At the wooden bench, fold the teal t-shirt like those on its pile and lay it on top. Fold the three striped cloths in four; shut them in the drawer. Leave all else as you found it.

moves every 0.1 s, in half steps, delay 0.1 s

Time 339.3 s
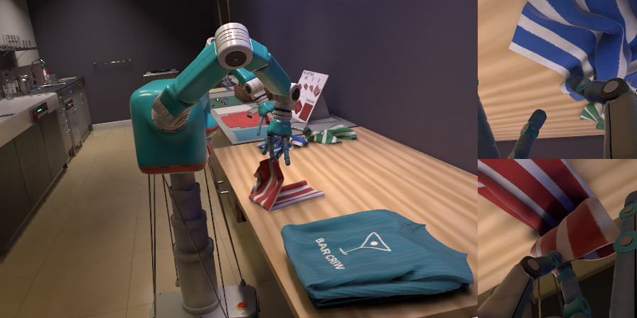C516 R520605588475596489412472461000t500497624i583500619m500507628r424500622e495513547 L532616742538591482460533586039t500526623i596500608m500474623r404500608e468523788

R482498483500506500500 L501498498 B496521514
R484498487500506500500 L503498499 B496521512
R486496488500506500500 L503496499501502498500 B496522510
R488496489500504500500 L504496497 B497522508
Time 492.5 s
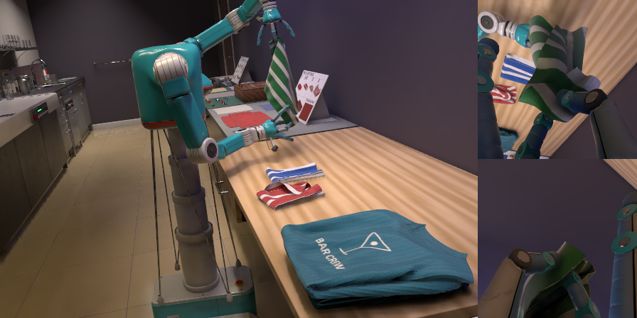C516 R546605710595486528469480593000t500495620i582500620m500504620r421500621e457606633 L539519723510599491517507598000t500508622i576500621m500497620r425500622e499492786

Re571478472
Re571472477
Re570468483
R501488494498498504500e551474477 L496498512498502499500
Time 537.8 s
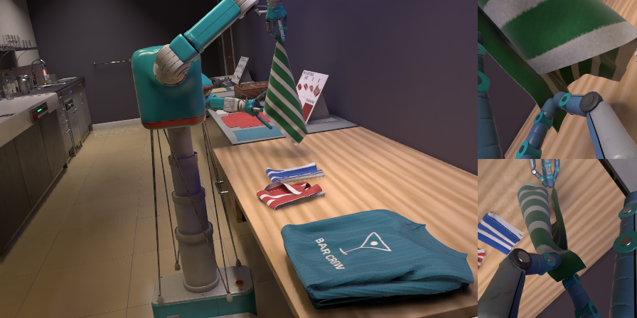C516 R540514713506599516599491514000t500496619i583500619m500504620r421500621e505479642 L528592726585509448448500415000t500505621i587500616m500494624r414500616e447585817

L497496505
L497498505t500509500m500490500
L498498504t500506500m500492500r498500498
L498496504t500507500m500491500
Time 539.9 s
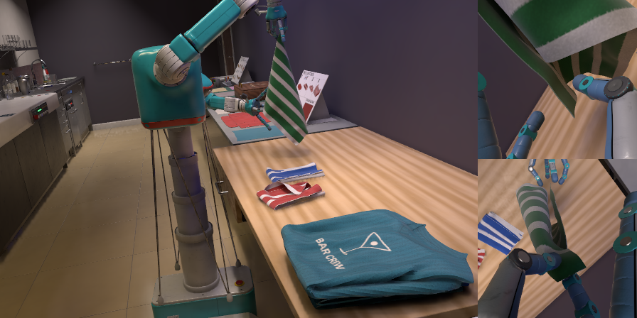C516 R540514713506599516599491514000t500496619i583500619m500504620r421500621e505479642 L528592729585509448448500415046t500530623i596500609m500471623r405500610e446584819

L513500493
L515500490
L516500486t500499500m500501500
L517500489
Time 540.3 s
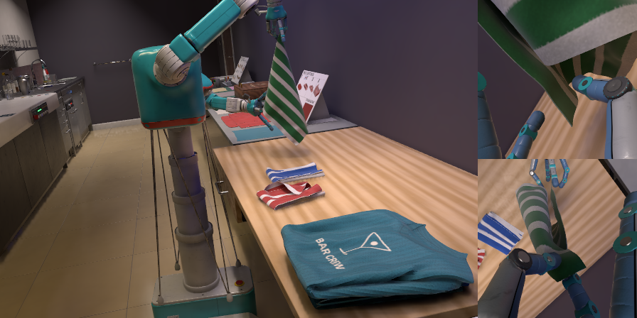C516 R540514713506599516599491514000t500496619i583500619m500504620r421500621e505479642 L531593728585509448448500415044t500529623i596500609m500471623r405500610e449584817

L514500491
L506498494
L501498498
L500498500
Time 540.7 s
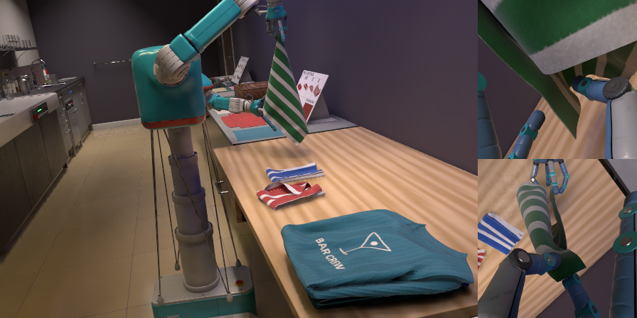C516 R540514713506599516599491514000t500496619i583500619m500504620r421500621e505479642 L534593725585509448448500415043t500528623i596500609m500472623r405500610e452585815

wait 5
Lt500499500m500502500
L498498499t500492497i499500501m500511496r500500499
Lt500498499i500500499m500502499r498500498
Lt500492497i499500501m500512496r500500499
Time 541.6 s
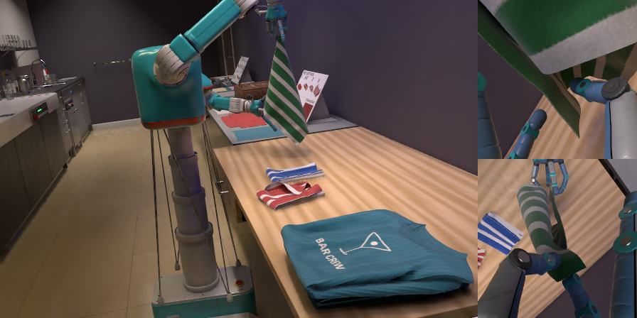C516 R540514713506599516599491514000t500496619i583500619m500504620r421500621e505479642 L534593725585509448448500415034t500524622i596500609m500477622r406500611e452585815

Lt500499502i501500499m500500502r497500497
L498500499t500495498i501500499m500508497r498500498
Lt500503502i502500498m500496502r496500497
Lt500497499m500505499
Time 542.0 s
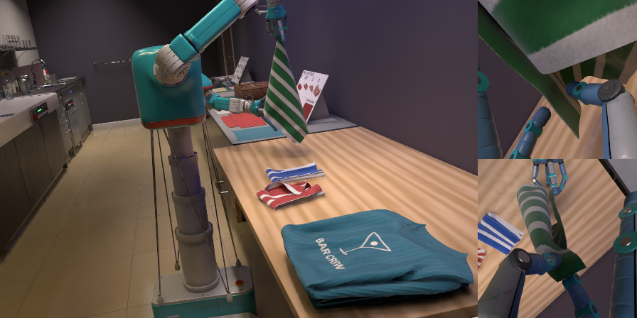C516 R540514713506599516599491514000t500496619i583500619m500504620r421500621e505479642 L534594725585509448448500415025t500520621i594500610m500482621r408500612e452585815

Lt500490496i499500500m500514494r499500499
Lt500498501i502500498m500500502r498500498
L498498499t500496499i502500498m500506498r501500500
Lt500505503i504500496m500492504r498500498
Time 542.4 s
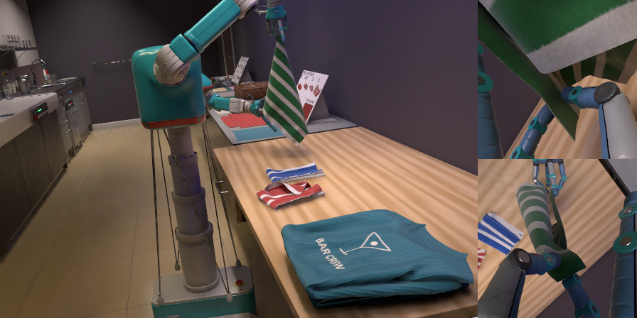C516 R540514713506599516599491514000t500496619i583500619m500504620r421500621e505479642 L534594725585509448448500415015t500516621i592500612m500488620r405500610e452585815

Lt500502502i503500497
Lt500501502i504500496m500495503
Lt500497499i503500497m500505498r501500501
L498498499t500499500i504500496m500500501r499500500
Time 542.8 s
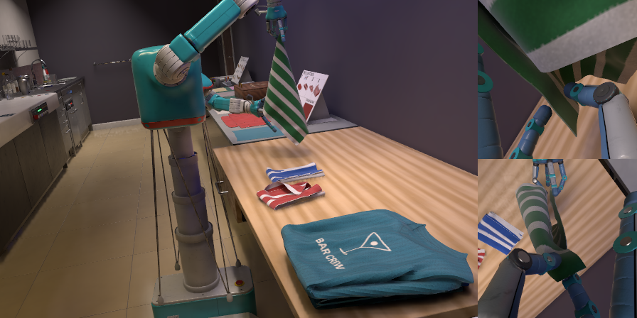C516 R540514713506599516599491514000t500496619i583500619m500504620r421500621e505479642 L534594725585509448448500415022t500518623i592500612m500483623r404500608e452585815

Lt500495498i504500497m500506497r501500501
Lt500500501i504500496m500498501r499500500
Lt500497499i503500497m500505498r501500501
Lt500501501i502500498m500498502r499500499
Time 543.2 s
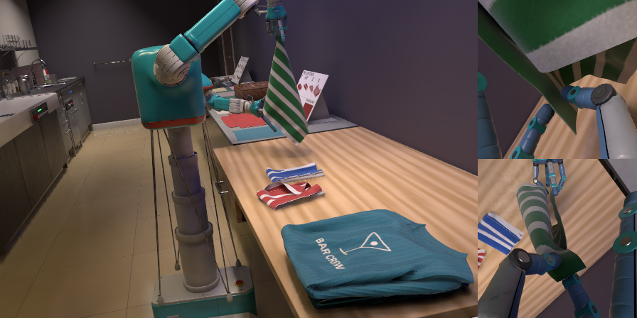C516 R540514713506599516599491514000t500496619i583500619m500504620r421500621e505479642 L534594725585509448448500415016t500515622i594500610m500486622r405500609e452585815

Lt500497499m500503499
Lt500488494i497500503m500516491r502500502
Lt500499501i501500500m500500501r499500499
Lt500495498i498500502m500509496r501500500
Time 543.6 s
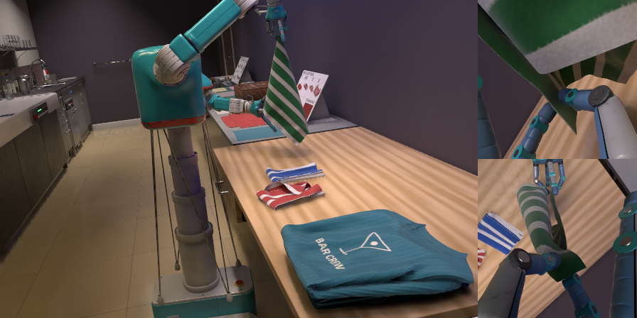C516 R540514713506599516599491514000t500496619i583500619m500504620r421500621e505479642 L534594725585509448448500415007t500511621i596500609m500490620r405500610e452585815

Lt500491495i497500503m500513492r503500503
Lt500484489i494500504m500522483r505500504
Lt500482487i494500505m500523481r505500504
Lt500479484i495500504m500527476r505500504
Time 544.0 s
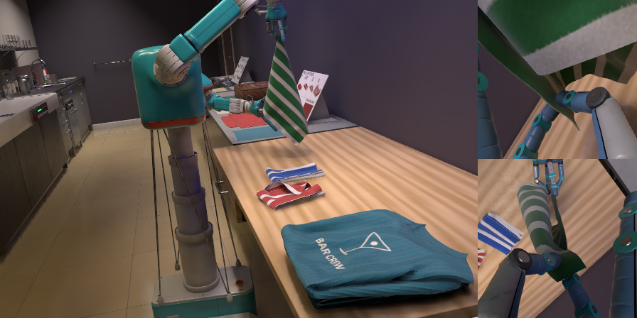C516 R540514713506599516599491514000t500496619i583500619m500504620r421500621e505479642 L534594725585509448448500415000t500508620i590500613m500495618r410500614e452585815

Lt500479483i494500504m500528475r505500503
Li496500503m500528474
Lt500478483i497500502r502500501
Li497500502r505500503
Li499500501r506500503
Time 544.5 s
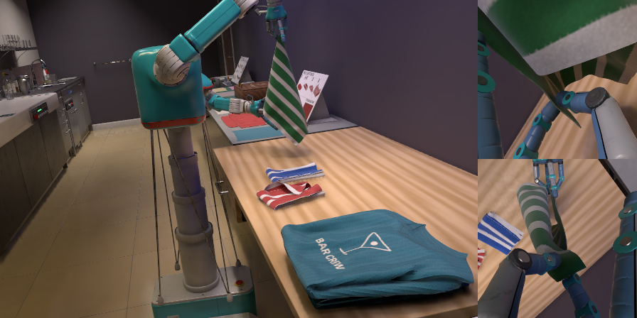C516 R540514713506599516599491514000t500496619i583500619m500504620r421500621e505479642 L534594725585509448448500415000t500507620i585500617m500495618r415500617e452585815

Li499500501
Lr504500502
Li501500500r504500502
hold
hold
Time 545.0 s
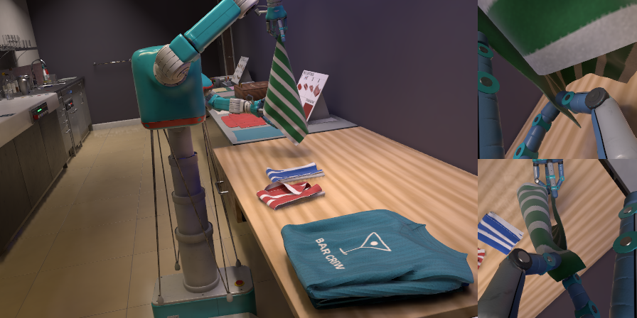C516 R540514713506599516599491514000t500496619i583500619m500504620r421500621e505479642 L534594725585509448448500415000t500507620i584500618m500495618r423500621e452585815

L500498500500502500500
R498498499500494500500 L500498500502506501500
R499498497499488497500 L501496503504512502500
R500498496497482496500 L501494503504518505500
R499498493497476496500 L503492504506520506500
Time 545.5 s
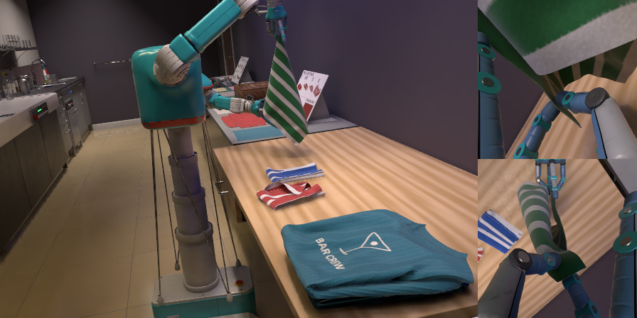C516 R540514713506598516598491519000t500496619i583500619m500504620r421500621e505479641 L534594725582510444444501417000t500507620i583500619m500495618r424500622e453583817

R499498493498474495500 L503490506508524506500e540434535
R499498493500472496500 L505490507508526506500e545422535
R499498493500472496500 L504490509508526506500t500478482e541424529
R499500493498472495500 L504490509508526506500m500528474e536430521
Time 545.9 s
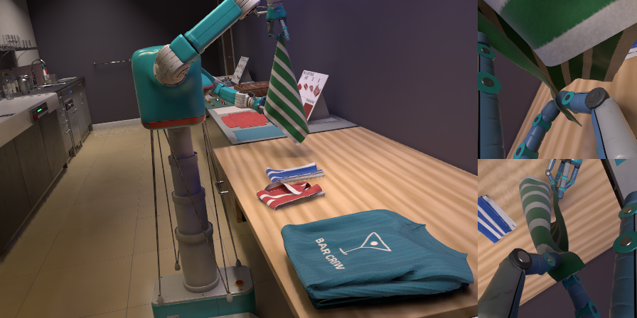C516 R540514712506599516592488537000t500496619i583500619m500504620r421500621e506480640 L535593726571517432430502428000t500507620i583500619m500496618r424500622e461569824

R499500493498472495500 L503488511508526506500e530434516
R499498493497472496500 L505488512508526506500
R499500493497472496500 L505488512508526506500
R498502495498472495500 L505488512508526506500
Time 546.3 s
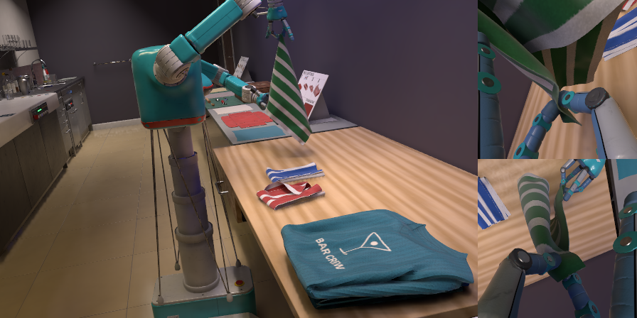C516 R541515710507599516582485556000t500496619i583500619m500504620r421500621e507480638 L536591728555525420418502443000t500508620i583500619m500496618r424500622e468555828

R499500493498472495500 L504488514508526506500e514468503
R499500493498472495500 L503488511508526506500e511480501
R497500492497472496500 L504486514511524506500e512482499
R497502492497472496500 L505486516514522503500e514474499
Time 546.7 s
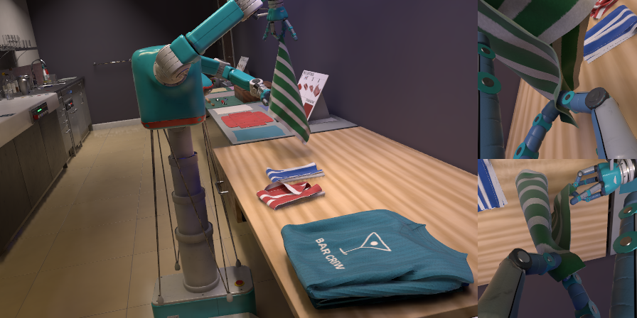C516 R541515709507599516569484570000t500496619i583500619m500504620r421500621e508482636 L537590730540531414409501458000t500508620i583500619m500496618r424500622e471549829

R495502493497472496500 L504486518515520501500
R491504491497472496500e500498487 L505486521515518501500
R488504489497472496500 L504486522516518504500
R485504490498470495500 L503484524517518502500m500527475
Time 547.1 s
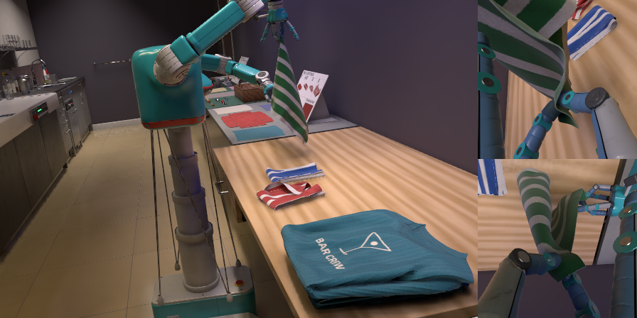C516 R541517707507599515550484585000t500496619i583500619m500504620r421500621e508482634 L538587735523542413403502475000t500508621i583500619m500497618r424500622e474543828

R485508490498472495500 L504484527515518501500
R485508490497472496500 L505484530515518501500
R482508491497472496500 L505482530517518502500
R481508490497472496500 L503482529517518502500
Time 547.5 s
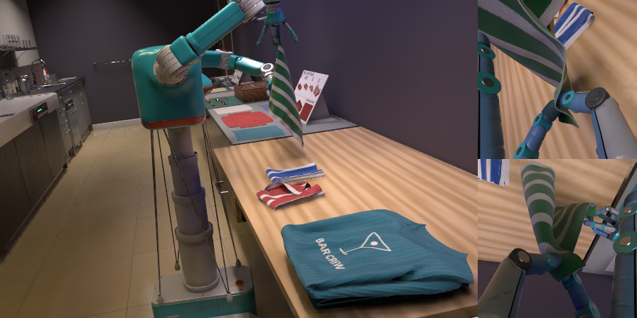C516 R538519705507599515532484593000t500496619i583500619m500504620r421500621e509483630 L539585740512552415401502487000t500508621i583500619m500497618r424500622e476536828

R479508489497472496500 L502482526515518501500
R481508490497472496500 L503482524515516501500
R480510491497472496500 L505480525517516502500
R480512491497472496500e501502485 L506480523518516500500
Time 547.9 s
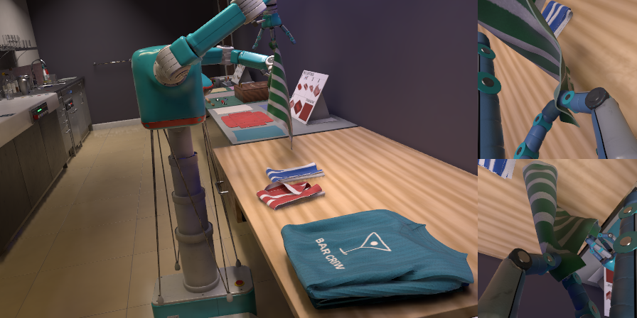C516 R534521702507599514509485599000t500496619i583500619m500504620r421500621e510485626 L539582747499563422400501502000t500508621i583500619m500497618r424500622e479531826

R478512491497472496500m500469469 L503478520517516498500
R475510491497470496500 L502476522518516496500
R475512491497470496500 L502474522521514495500
R475514491497472496500 L503472520521514495500
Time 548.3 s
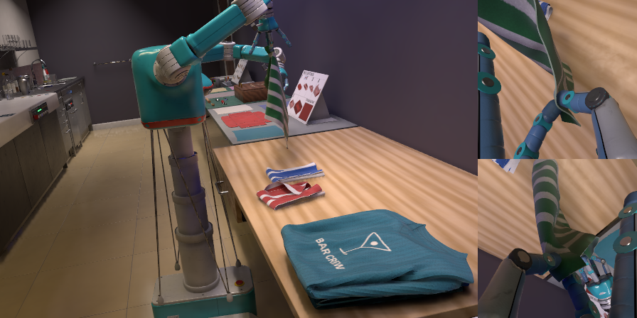C516 R530524701507599514486487598000t500496619i583500619m500504620r421500621e511486623 L540578753491573432401501514000t500508621i583500619m500497617r424500622e482526824

R473516490497472496500 L503470520519514494500
R471516491496472498500 L504470518518514496500e512466486
R470516493496472498500 L504470518520514497500
R470516493497472496500 L503466515521514495500
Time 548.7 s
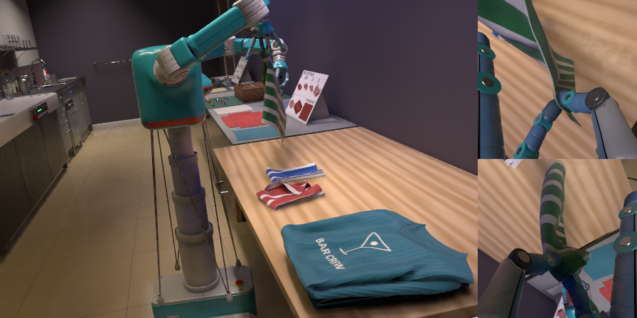C516 R524529699507599513465490593000t500496619i583500619m500504620r421500621e512488620 L542572758487582445403501524000t500508621i583500619m500497617r424500622e484520821

R471516491497472496500 L501466514519514494500
R468516492497472496500e501506489 L501466512519514494500
R469518495497472496500e500504491 L502466510520512492500
R469518495496472498500 L503464508520512492500
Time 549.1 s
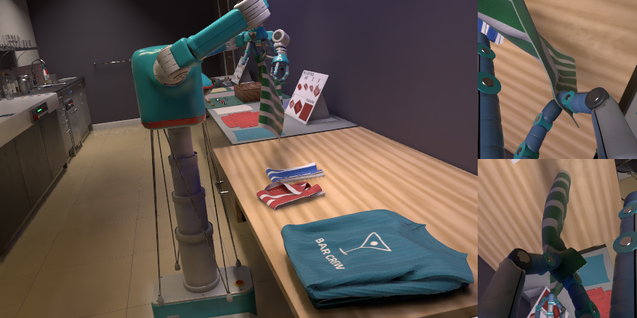C516 R518533697507599512446494584000t500496619i583500619m500504620r421500621e512489618 L543566761485590459406501535000t500508621i583500619m500497617r424500622e486513818

R468518497496472498500 L502462505520512492500
R468518497496472498500 L502462505521510491500
R467520498496470498500 L500460504522510489500
R467520498496470500500 L500458504521510491500
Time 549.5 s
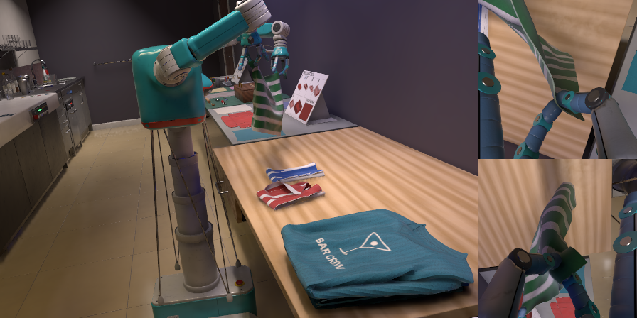C516 R512537696506599511430497571000t500496619i583500619m500504620r421500621e513491617 L544558763488596474409500542000t500508621i583500619m500497617r424500622e488507815

R469520499496474500500 L501460503518510491500
R473518499498478499500 L500464500516510491500
R479512500498482499500 L498472499513506493500
R484506501498488499500 L498478499509504496500
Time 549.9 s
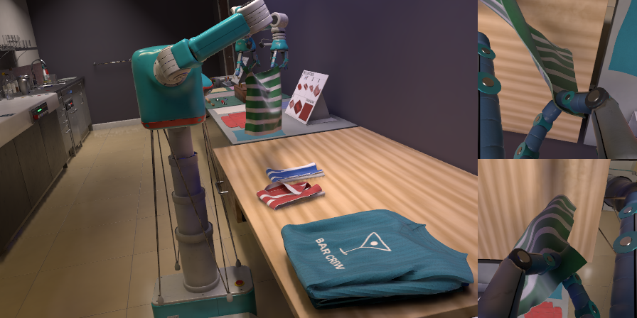C516 R505542696505599509417499555000t500496619i583500619m500504620r421500621e514494618 L544550764494599489413500549000t500508621i583500619m500497617r424500622e488502812

R490502502
hold
hold
hold
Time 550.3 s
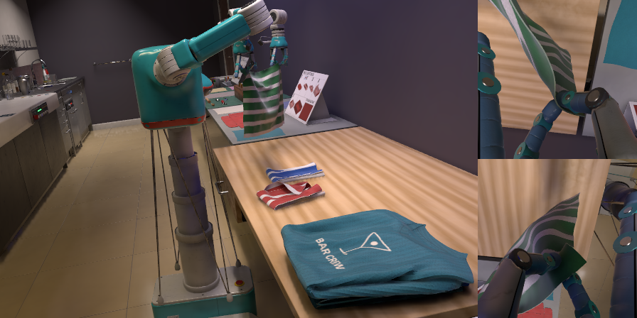C516 R504544696505599509414500551000t500496619i583500619m500504620r421500621e514494619 L544548764495600493414500551000t500508621i583500619m500497617r424500622e488500811

hold
hold
hold
hold
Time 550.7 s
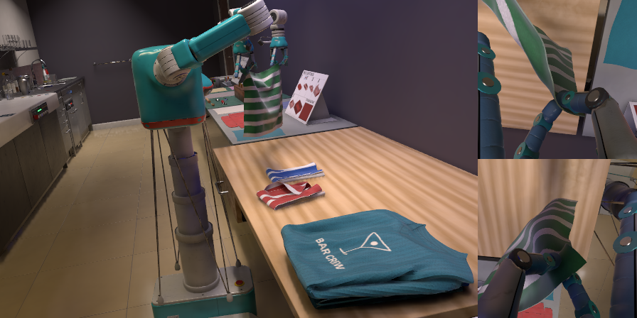C516 R504544696505599509414500551000t500496619i583500619m500504620r421500621e514494619 L544548764495600493414500551000t500508621i583500619m500497617r424500622e488500811

hold
hold
hold
hold
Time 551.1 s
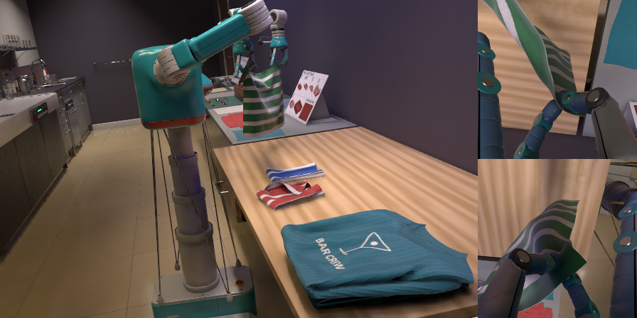C516 R504544696505599509414500551000t500496619i583500619m500504620r421500621e514494619 L544548764495600493414500551000t500508621i583500619m500497617r424500622e488500811

hold
R497498496 L498496499
B500501497
B499501491
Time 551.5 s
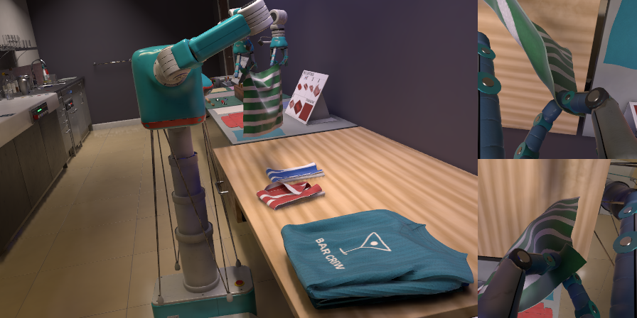C516 R504544696505599509414500551000t500496619i583500619m500504620r421500621e514494619 L544548764495600493414500551000t500508621i583500619m500497617r424500622e488500811

R497496501 B498501483
B498500476
L496496498 B498499469
R498498499 B497498462
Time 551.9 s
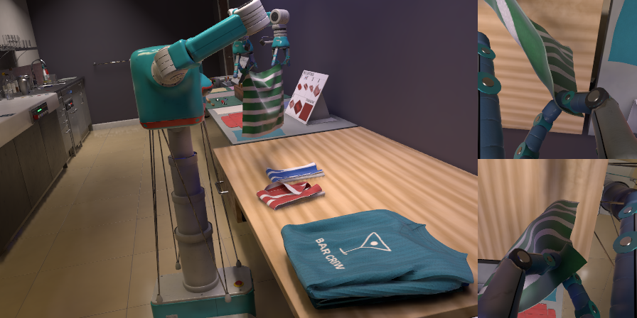C516 R503544693505599509416500555000t500496619i583500619m500504620r421500621e510494616 L547548760495600493416500554000t500508621i583500619m500497617r424500622e493500809

L501498498 B496497457
B496496451
L498498499 B496494445
R498498499 B496493439
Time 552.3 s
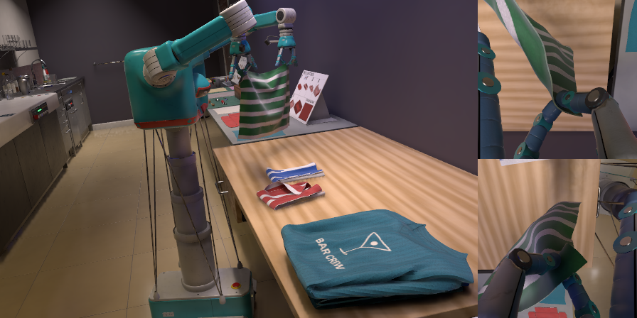C516 R500544685506599508424500564000t500496619i583500619m500504620r421500621e499494607 L552548746494600494423500564000t500508621i583500619m500497617r424500622e505500801

R499498497 B496491434
L501498498 B495489428
B494487423
L497496501 B494485416
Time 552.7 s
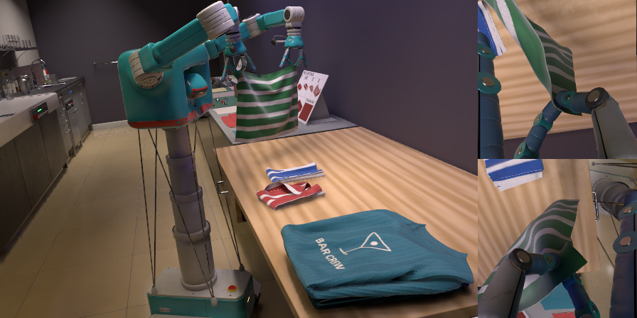C516 R496544674508599507436500577000t500496619i583500619m500504620r421500621e480494598 L558548724493600495436500577000t500508621i583500619m500498617r424500622e521500788

B496483409
R499498497 L499498497500502500500 B496481405
B496479406
L499498502 B496476407
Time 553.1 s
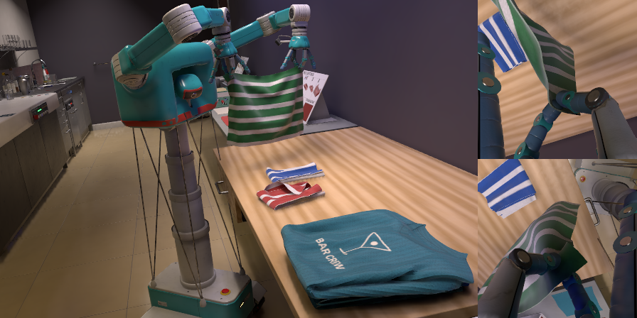C516 R487544661509599505455500589000t500496619i583500619m500504620r421500621e455494591 L559548696492600496456500590000t500508621i583500619m500498617r424500622e538500766

B496473410
B496470412
B496468412
B495465418
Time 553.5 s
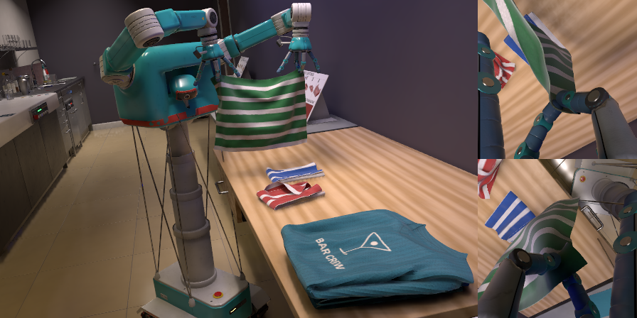C516 R475544648510599502480500598000t500496619i583500619m500504620r421500621e426494589 L554548663491600499480500598000t500508621i583500619m500498617r424500622e552500736

B495462423
B495459423
R499498497 B494457427
B494454433
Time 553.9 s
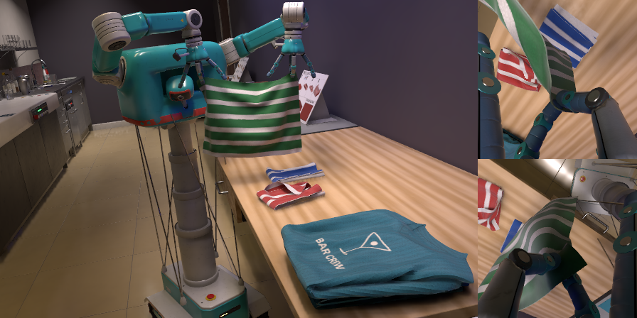C516 R463544639510599500504500600000t500496619i583500619m500504620r421500621e401494593 L542548635491600501504500600000t500508621i583500619m500498617r424500622e558500707

B494452433
B495449443
B495447452
B495444461
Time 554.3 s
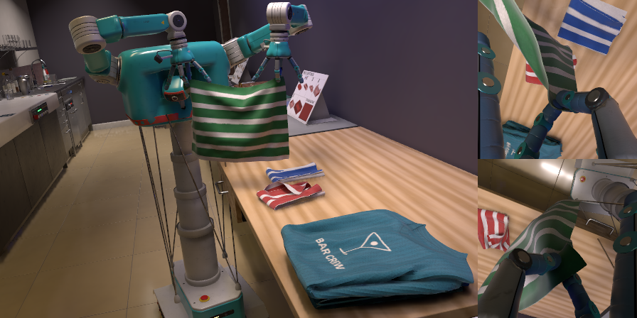C516 R450544633510599498524500597000t500496619i583500619m500504620r421500621e380494601 L528548613492600502525500597000t500508621i583500619m500498617r424500622e557500680

Rt500520484 L503496504 B495442471
B494441469
B494439470
B494438474
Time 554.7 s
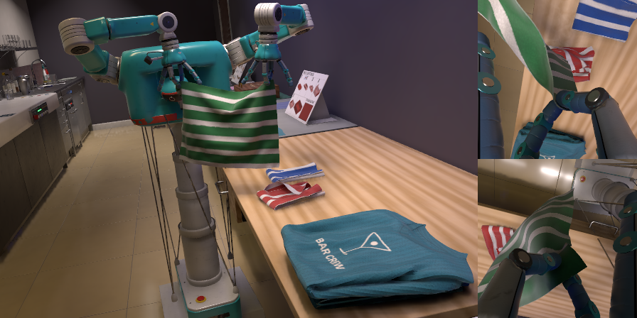C516 R444544631509599497535500594000t500496619i583500619m500504620r421500621e371494606 L519548603492600503535500594000t500508621i583500619m500498617r424500622e556500666

B495437483
L504498502500498500500 B495436494
B492435498
B484436492
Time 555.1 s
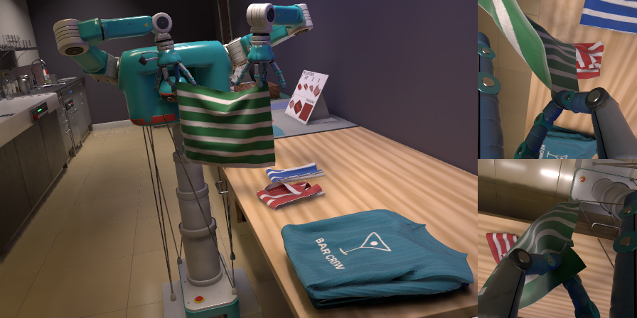C516 R441544629509599497539500592000t500496619i583500619m500504620r421500621e367494609 L515548598492600504539499592000t500508621i583500619m500498617r424500622e554500661

B472439477
B462440476
B453441476
B445442476
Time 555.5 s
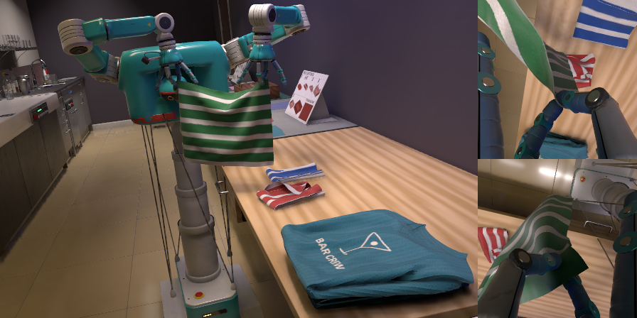C516 R441544640509599497536500593000t500496619i583500619m500504620r421500621e367494617 L515548611492600504536499593000t500508621i583500619m500498617r424500622e553500675

B439443476
B434444476
B432445476
B433446476
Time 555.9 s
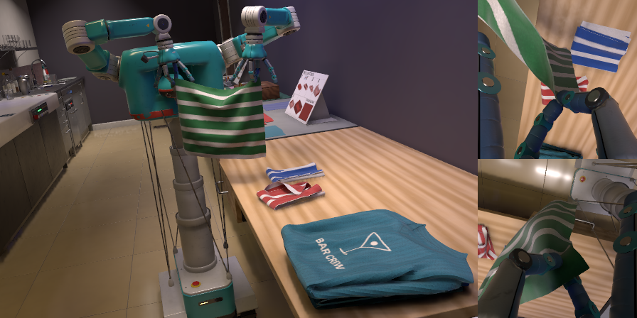C516 R436544661509599497536500593000t500496619i583500619m500504620r421500621e361494641 L510548632492600504536500593000t500508621i583500619m500498617r424500622e547500698

B437447476
R500498500 B443448476
B450449476
B460450476
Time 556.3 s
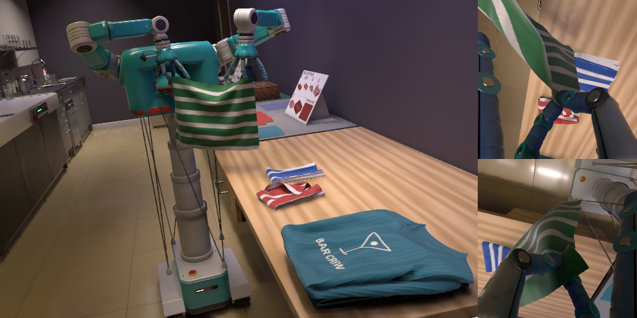C516 R428544690510599496536500593000t500496619i583500619m500504620r421500621e355494666 L503548661492600503536500593000t500508621i583500619m500498617r424500622e540500723

B472450476
B484450476
B494450480
B501450490
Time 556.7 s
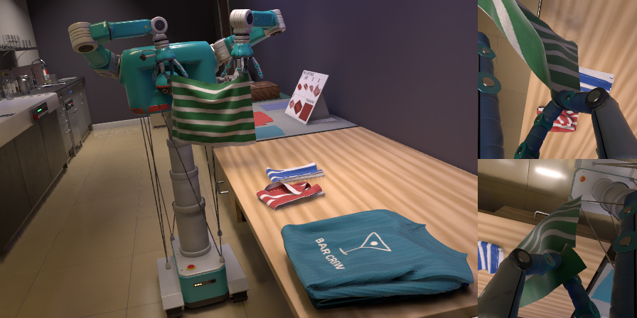C516 R425543701510599496536500593000t500496619i583500619m500504620r421500621e352494677 L500547672492600503536500593000t500508621i583500619m500498617r424500622e538500734

R497498496 B506449523
L504498502 B510449558
L511496510 B512450577
R505496507 B513453587
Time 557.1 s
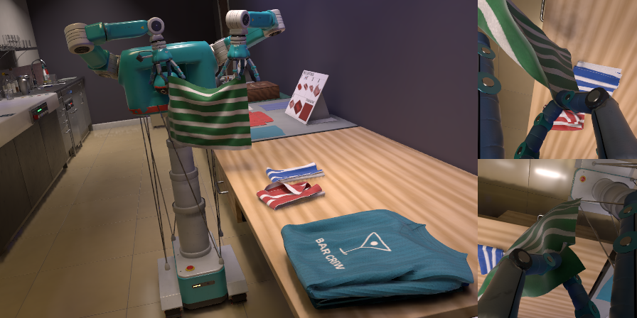C516 R425544696510599497537500593000t500496619i583500619m500504620r421500621e351494675 L499548667492600504537499593000t500508621i583500619m500498617r424500622e537500729

L497498501 B515456595
R501500498500498500500 B516458602
L504500500 B517461605
B516464604
